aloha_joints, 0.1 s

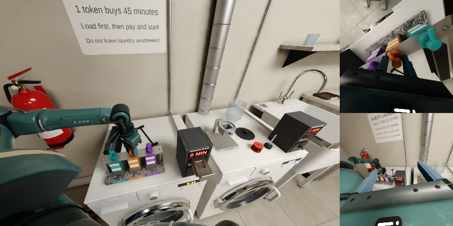R joints 10 55 63 143 -54 74 3, 250 -241 536, 59 80 -7, 81 -59 6, 110. L joints 72 82 -84 127 -100 83 -141, 335 336 157, 1 1 -100, 12 99 2, 34. Torso joints 502. Base. Head 25 34. Camera 110 37 596, 75 35 -56, 42 -91 0
[1.262, 1.423, -1.462, 2.218, -1.742, 1.446, -2.453, 0.31, 0.182, 0.956, 1.100, 2.493, -0.949, 1.296, 0.058, 1.00, 0.502, 0.000, 0.000, 0.000, 0.435, 0.600]

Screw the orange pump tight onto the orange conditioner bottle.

[1.262, 1.423, -1.463, 2.220, -1.743, 1.447, -2.462, 0.41, 0.182, 0.956, 1.100, 2.493, -0.949, 1.296, 0.058, 1.00, 0.502, 0.000, 0.000, 0.000, 0.432, 0.600]
